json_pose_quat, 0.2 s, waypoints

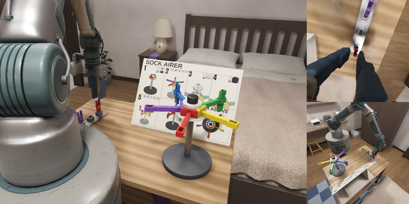R 432 396 104, -1 0 -100, -25 97 0, 22. Camera -121 -410 543, 69 58 -44, 65 -76 1
{"arm": {"position": [0.432, 0.396, 0.104], "rotation": [0.005, 0.124, -0.992, 0.000], "gripper": 0.022}}

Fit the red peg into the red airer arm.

{"arm": {"position": [0.433, 0.397, 0.087], "rotation": [0.003, 0.126, -0.992, 0.000]}}
